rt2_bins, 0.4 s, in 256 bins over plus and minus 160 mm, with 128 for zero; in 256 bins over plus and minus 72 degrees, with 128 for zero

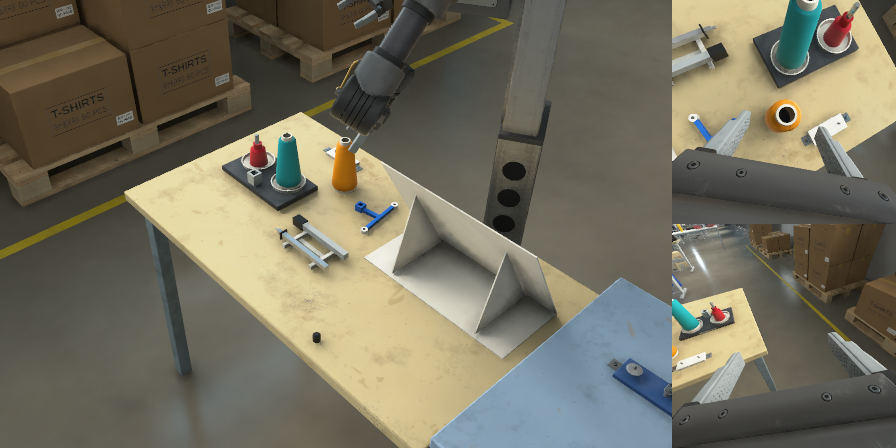R 461 -277 252, 69 58 -42, 67 -73 10, 110. L 293 234 158, 44 16 -88, 35 -94 0, 85. Camera -158 1782 1211, 23 -73 -64, -95 -31 1

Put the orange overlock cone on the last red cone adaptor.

0 128 128 128 128 128 128 0 138 131 101 128 128 128 58
